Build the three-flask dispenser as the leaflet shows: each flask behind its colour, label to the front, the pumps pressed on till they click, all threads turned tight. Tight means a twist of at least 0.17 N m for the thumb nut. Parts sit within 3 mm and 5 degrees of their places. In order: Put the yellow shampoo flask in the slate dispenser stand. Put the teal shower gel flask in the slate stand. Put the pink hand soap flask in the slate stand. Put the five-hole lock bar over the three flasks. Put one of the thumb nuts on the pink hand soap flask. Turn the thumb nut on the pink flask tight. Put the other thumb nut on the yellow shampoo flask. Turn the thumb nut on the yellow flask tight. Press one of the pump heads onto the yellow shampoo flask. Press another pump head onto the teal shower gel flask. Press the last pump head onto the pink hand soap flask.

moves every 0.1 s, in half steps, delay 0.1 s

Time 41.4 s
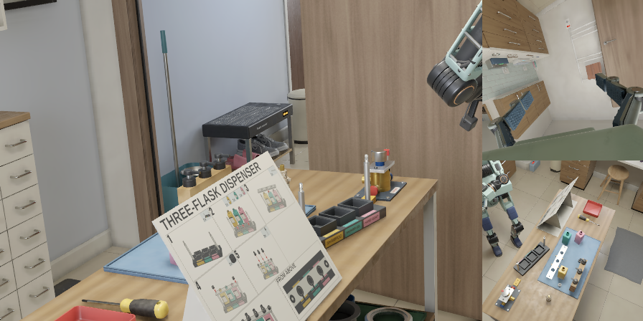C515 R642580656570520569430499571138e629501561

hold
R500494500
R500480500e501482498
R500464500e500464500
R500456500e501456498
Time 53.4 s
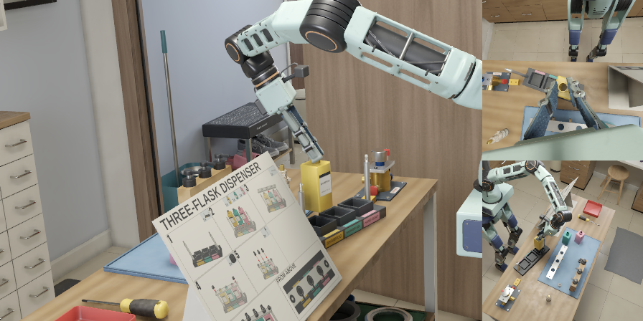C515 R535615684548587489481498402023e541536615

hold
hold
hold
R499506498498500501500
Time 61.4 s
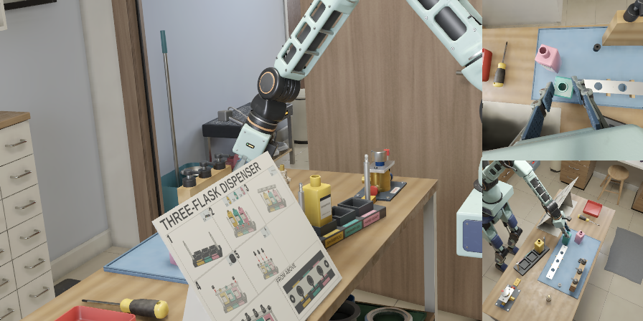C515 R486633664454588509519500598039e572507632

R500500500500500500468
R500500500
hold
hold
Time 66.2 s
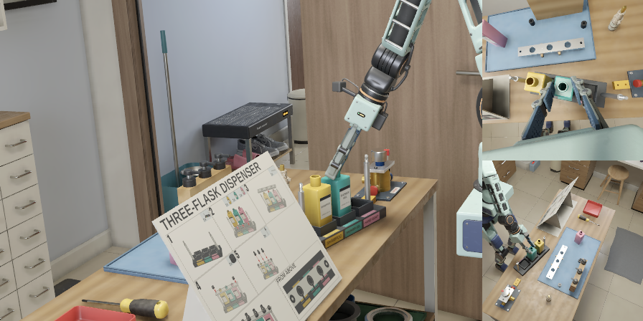C515 R549628698455588516534500594042e604497638

hold
R500498500
R504490500
R505480497
R496464489500502500500
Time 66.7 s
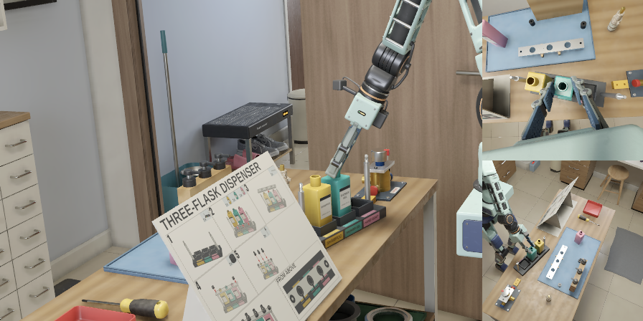C515 R550627698455588517534499594042e604497637

R482454481500504500500
R450454471500508500500
R418458460500514500500
R397462456502516499500
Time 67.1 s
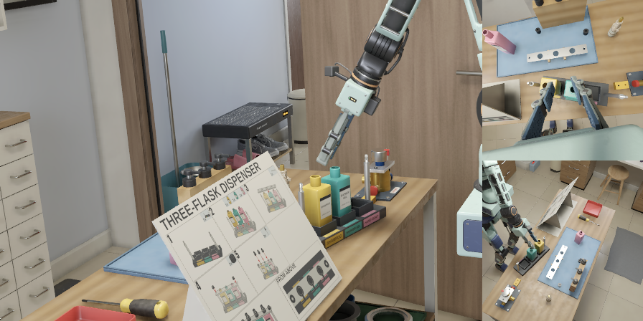C515 R542617693456588519538499592042e604493628

R388466452500516500500
R385476451501518502500
R382486449501518502500
R381492447499518503500
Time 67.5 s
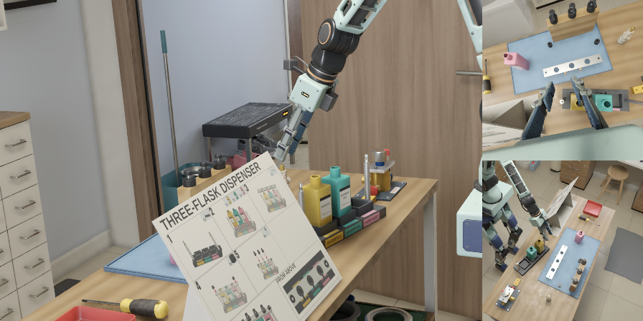C515 R518611682459588525549499587042e596492618

R381498447499518503500e416524448
R382500449501518502500e411532439
R381502447501518502500
R386510449501518502500
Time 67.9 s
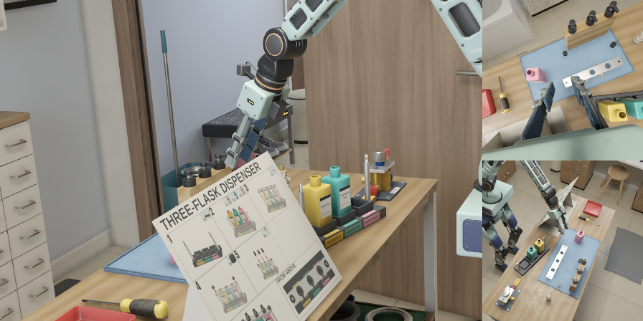C515 R492610671462588530561499579042e578498607

R395520453501516502500
R411538460501514502500
R425550468501514502500
R446544476499510503500
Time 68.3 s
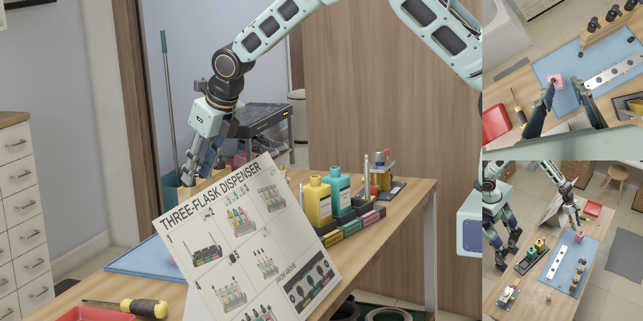C515 R470616661466587535570499571042e559510596

R469530486499506503500
R488514495
R497504499501500502500
hold
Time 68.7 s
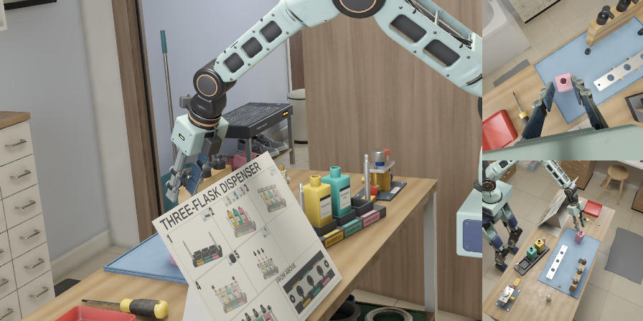C515 R464622659467587536573499568042e551518592

hold
R501506502500500500508
R499514505
R496526509498498501500
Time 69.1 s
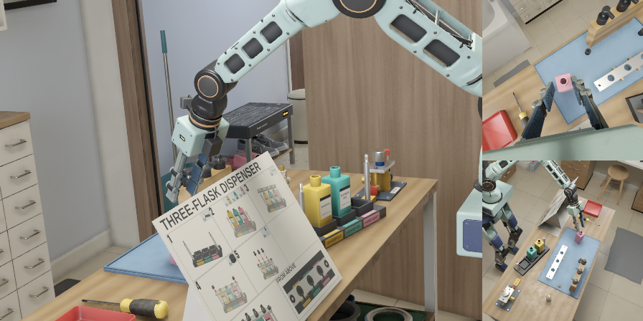C515 R464623659467587536573499568045e551518592

R494532510
R493534511
R490530511
R492524507
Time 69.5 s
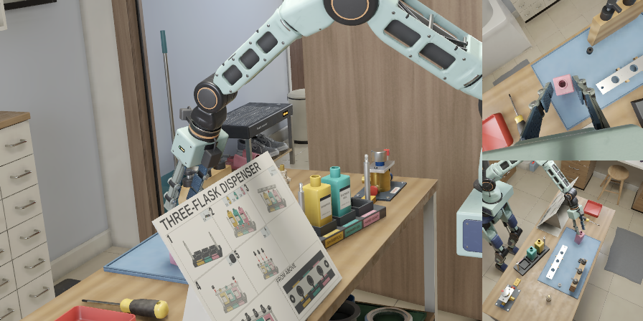C515 R463630661466587536573500569050e549521595

R496516505
hold
hold
R500500500
hold
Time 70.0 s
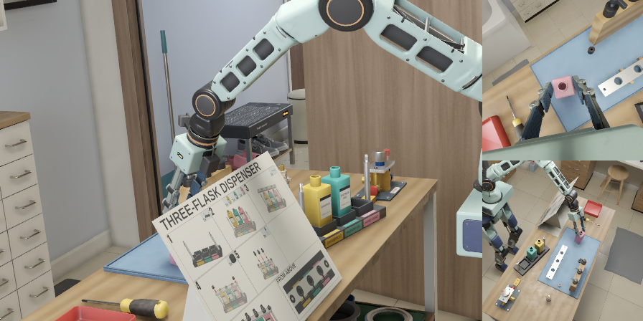C515 R462632662466587536573500569050e547524597

R500500500500500500460
R500500500500500500460
R500500500500500500460
R500500500500500500460
hold
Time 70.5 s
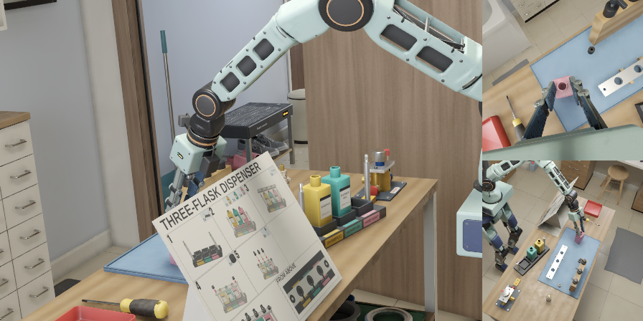C515 R462632662466587536573500569035e547524597

hold
hold
hold
R500498500
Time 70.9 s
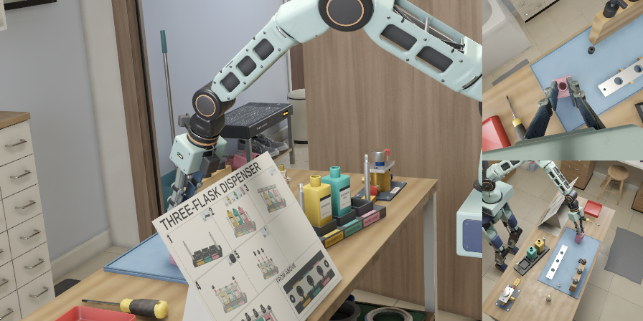C515 R462632662466587536573500569023e547524597

R500492500
R501482502
R511462510
R524440521
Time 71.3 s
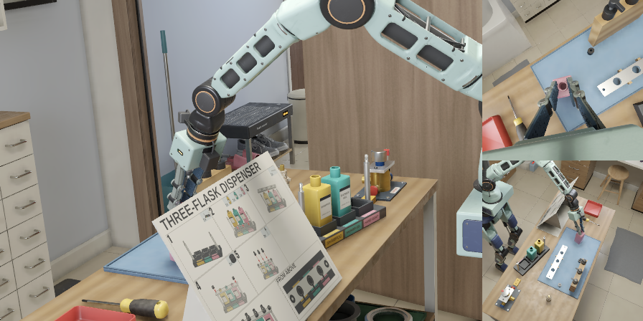C515 R462630662466587536573500569023e547523597

R542422536
R554408547
R562400554
R564400557
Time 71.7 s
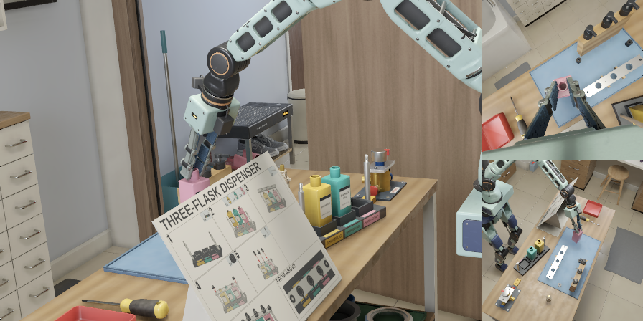C515 R471611671465587535572501569023e557512600

R564406557501498497500
R567410558e559460517
R579430560e559466517
R591456564500500500500e560468523
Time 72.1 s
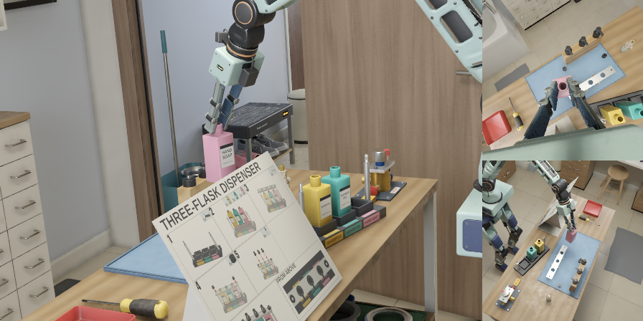C515 R486591684466587535571500570023e571501605

R602480563
R610494560
R616498555
R621500552499498498500
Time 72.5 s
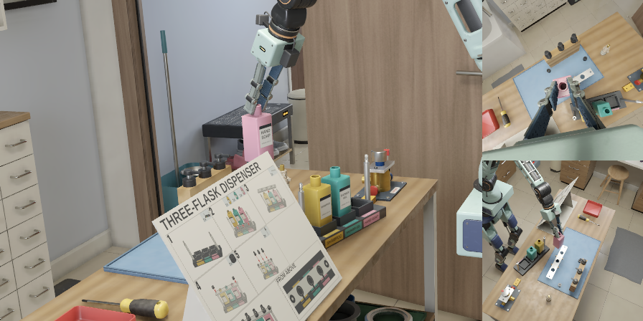C515 R510587697465587535571500570023e585494610

R623500543
R624500536
R625500531
R624502525501498497500
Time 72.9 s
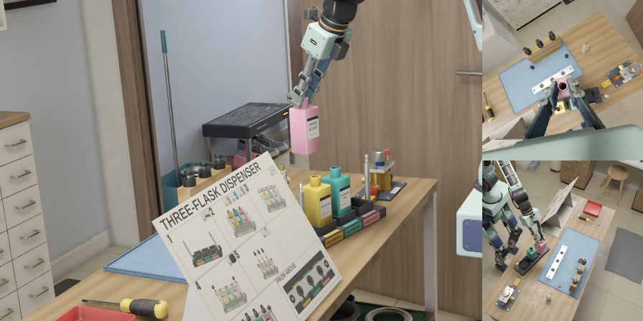C515 R537587706465587534570500571023e599490613

R613514519
R594532514
R559560509499500498500
R528588504
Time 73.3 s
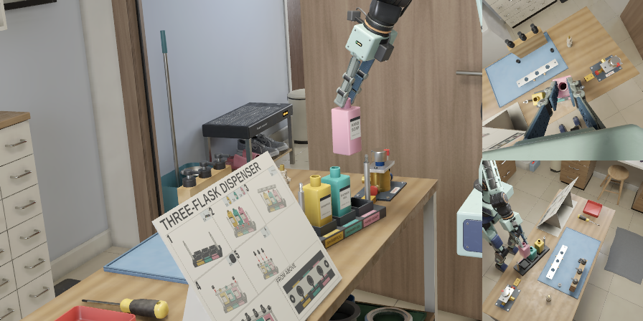C515 R560592710465587535570500572023e608489612

R507600500
R502598499500498500500
R502574499e469518542
R500548500
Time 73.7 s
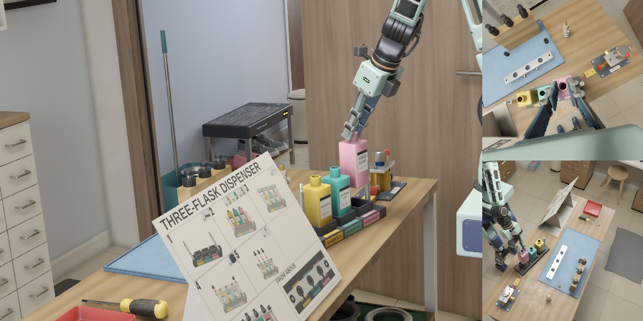C515 R562613711465587534569500572023e601492622

R499522498
hold
hold
hold
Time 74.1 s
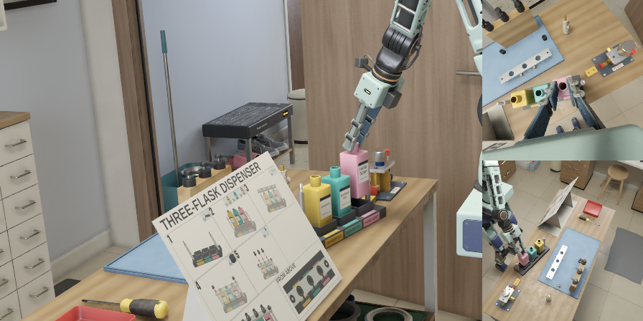C515 R562617711465587534569500572023e598494626

hold
hold
R498506501
R498512501503500501500
R499520503
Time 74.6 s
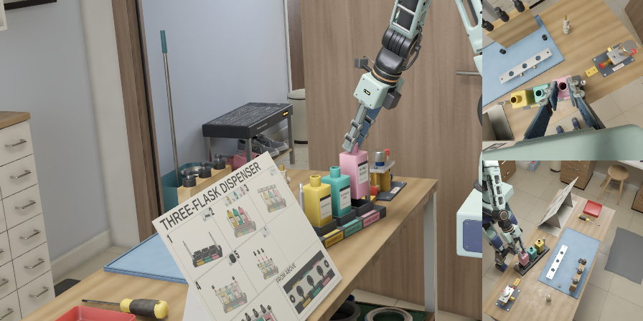C515 R562618711465587534569500572023e598494626

R501524502501498502500
R500528500
R499528498
R500524500
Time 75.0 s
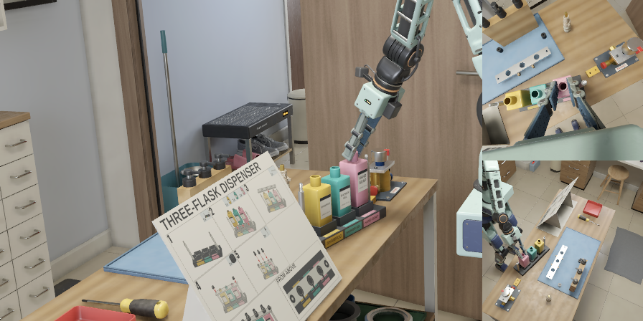C515 R562624711464587534568499573023e597496630

R500520500
R500514500
R500510500
hold
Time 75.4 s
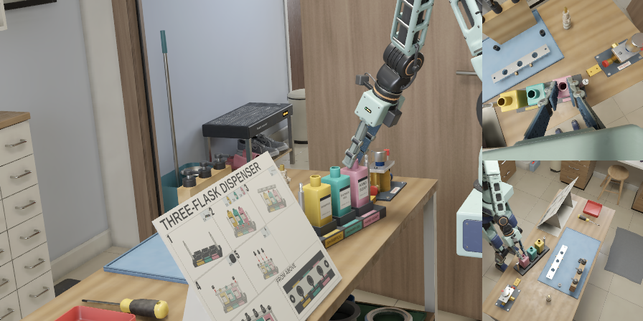C515 R562627711464587535568499573023e596497634

hold
hold
R498504501500500500519
hold
hold
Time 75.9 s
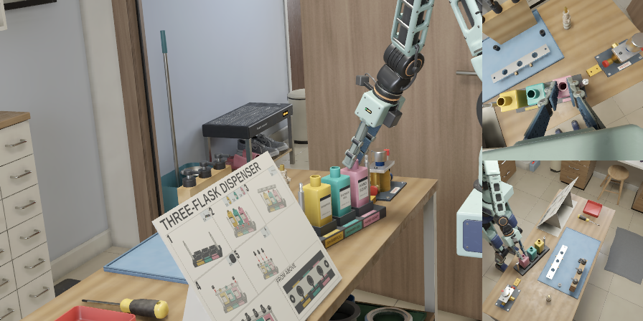C515 R562628711464586535568499573024e596497634

hold
hold
hold
R502494499
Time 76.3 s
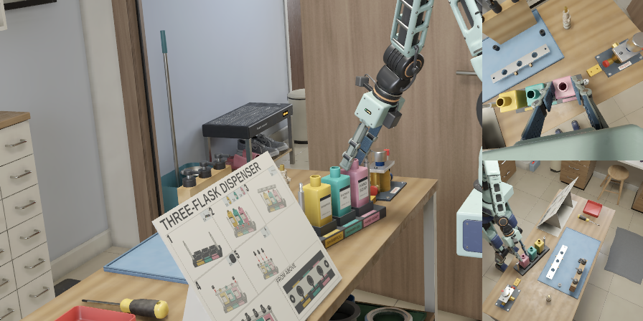C515 R562628711464587535568499573042e596498635

R504486495
R508470493
R511452491
R510448489
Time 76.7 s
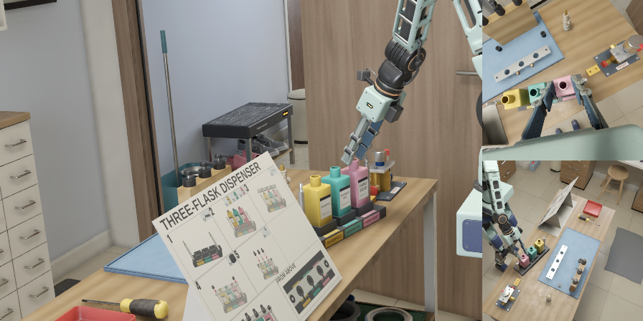C515 R563623710464586535568499573042e598496632

R508456493
R503474498499500498500
hold
hold
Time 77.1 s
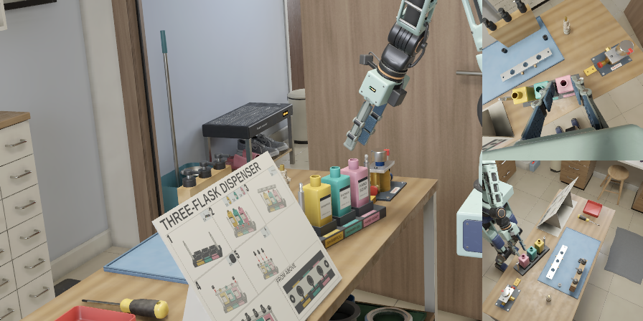C515 R564615709464587535568499573042e601492624

R500500500
hold
B501498500
B505492500
B510484500
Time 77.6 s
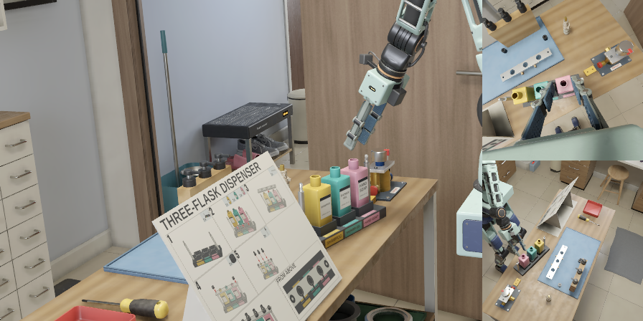C515 R564615709464587535568499573042e601492624

B514477499
B517472499
B518471500
B517472500
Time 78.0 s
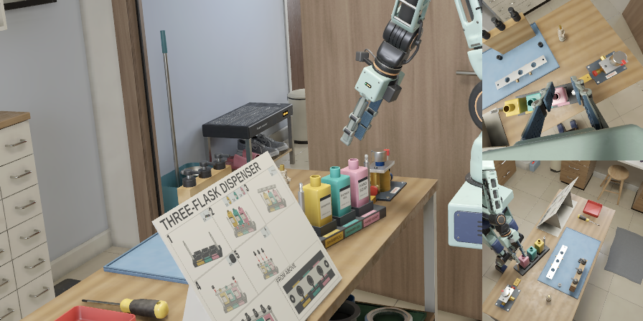C515 R564615722464587535569499573042e601492635

B515476500
B511482500
B506491500
hold
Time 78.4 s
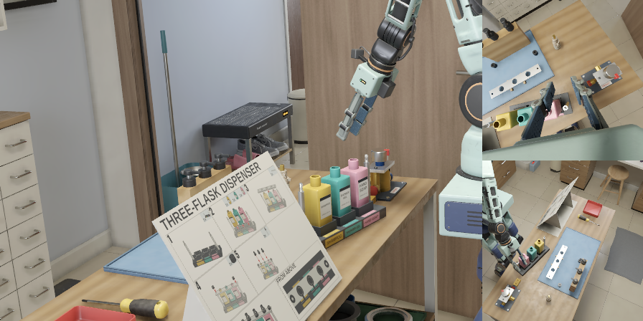C515 R563615734464587534568499573042e600492648

hold
hold
hold
hold
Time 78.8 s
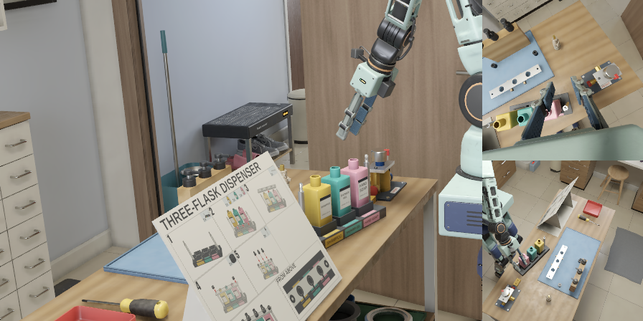C515 R563615733464587535568499573042e600492648

R487508494496510498500
R471516487494520494500
R453524479490530492500
R441530475488538491500
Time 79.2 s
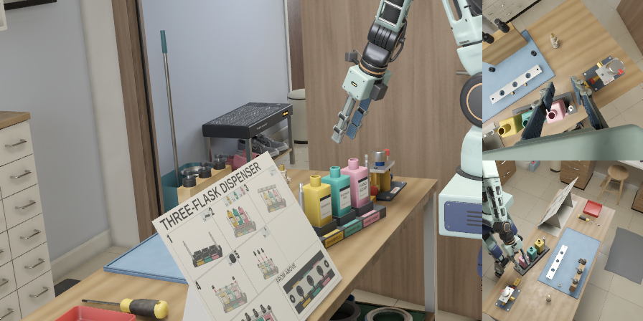C515 R560617732468588535574500568042e597493647

R432536471485544490500
R424540466483550491500
R417542461482556492500
R410544458479560492500e364590448
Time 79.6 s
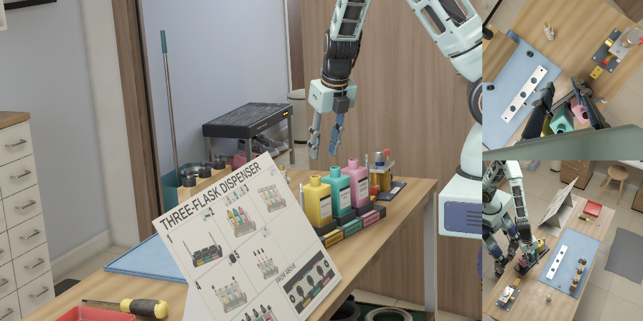C515 R543626724488594531593500536042e573500640

R407548457478562494500e383598463
R406550456477562500500e412592485
R409548456476562503500
R410546458476560507500
